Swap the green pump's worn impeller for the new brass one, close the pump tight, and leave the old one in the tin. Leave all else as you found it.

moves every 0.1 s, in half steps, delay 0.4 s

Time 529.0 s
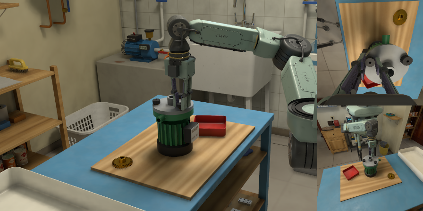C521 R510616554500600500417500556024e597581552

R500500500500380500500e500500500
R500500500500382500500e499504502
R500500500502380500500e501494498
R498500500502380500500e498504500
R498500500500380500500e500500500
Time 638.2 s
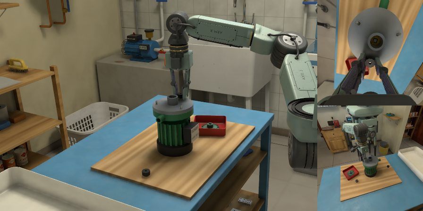C521 R511616578500600500409500542023e594577550

hold
R500498500500492500500
R500500502500448500500
R502500501500404500500
R502500500500384500500
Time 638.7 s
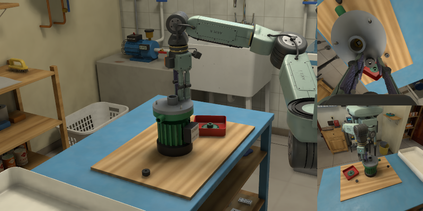C521 R511617578500600500455500589035e594578551

R500500500500380500500
R500500500500378500500e491534515
R500500500500378500500
R500500500500378500500e497506503
R500500500500378500500
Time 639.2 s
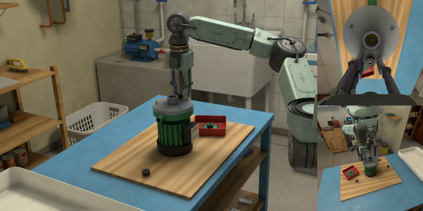C521 R511616578500600500408500540035e594581552

R500500500500378500500e498500500
R498502500500380500500e501492498
R500500500502376500500
R500498500500378500500e498502500
R500500500500378500500e500496498
